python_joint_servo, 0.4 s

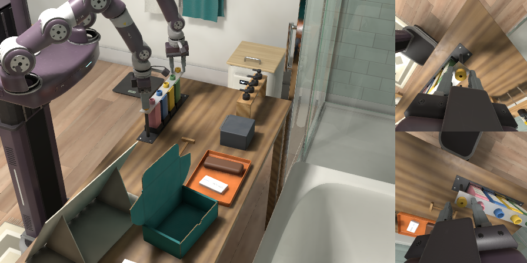R joints -48 59 -10 106 0 24 -165, 360 142 995, 0 0 -100, -55 83 0, 47. L joints 41 28 48 81 0 22 79, 358 452 973, 1 1 -100, 86 51 1, 39. Torso joints 870. Base. Camera 1219 -1355 2145, -31 73 -60, 92 39 0
right.servo_j([-0.837, 1.032, -0.174, 1.844, -0.009, 0.420, -2.880])
right.gripper.move(0.047)
left.servo_j([0.721, 0.487, 0.833, 1.418, 0.001, 0.377, 1.386])
left.gripper.move(0.039)
torso.move(0.870)
base.move(0.000, 0.000, 0.000)

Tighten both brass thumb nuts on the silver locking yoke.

right.servo_j([-0.837, 1.048, -0.171, 1.830, -0.006, 0.414, -2.881])
right.gripper.move(0.043)
left.servo_j([0.721, 0.489, 0.832, 1.417, 0.002, 0.378, 1.385])
